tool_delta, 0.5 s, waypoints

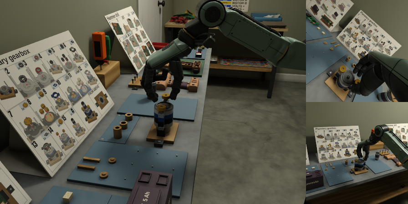R 28 327 764, 1 100 0, -100 1 4, 33, tips 13 27 149, 31 79 150, 9 79 150, -13 49 79. Camera 437, 0 42 91, 100 0 0

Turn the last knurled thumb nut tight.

R464497501499500500492t506507499i500500500m500500500r500500500
